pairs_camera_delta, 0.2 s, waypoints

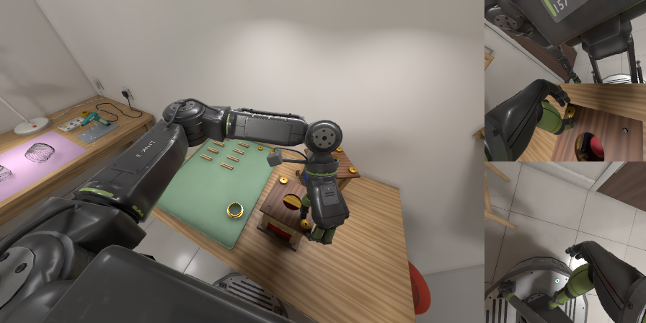R 268 847 554, -37 13 92, 52 85 9, 96, tips 15 -12 123, 21 106 124, 4 106 125, -13 107 122, -28 104 102. L 165 158 404, 0 67 74, -19 -73 66, 32, tips 15 -23 125, 23 -70 126, 6 -70 126, -10 -40 66, -21 -39 60. Base. Head 19 48. Camera 1423, 0 -67 -74

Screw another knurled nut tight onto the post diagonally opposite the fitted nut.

R: position x=+0 y=+0 z=+0 rotation rx=+0.0 ry=+0.1 rz=-0.1 index index_x=+0 index_y=+0 index_z=+0 ring ring_x=+0 ring_y=+0 ring_z=+0 | L: position x=-4 y=-4 z=+3 grip=-1 thumb thumb_x=+1 thumb_y=-1 thumb_z=+0 index index_x=+0 index_y=-1 index_z=+0 middle middle_x=+0 middle_y=+0 middle_z=+0 ring ring_x=+0 ring_y=+0 ring_z=+0 little little_x=+0 little_y=+0 little_z=+0 | base forward=+0 left=+0 turn_left=+0.0
